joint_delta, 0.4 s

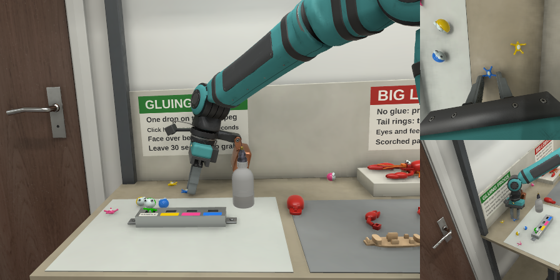R joints -19 10 105 16 59 111, 696 280 816, 4 27 -96, 99 -16 -1, 28. Camera -199 451 1122, 95 -24 -20, -25 -97 -5

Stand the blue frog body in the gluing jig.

R488492483463540496497
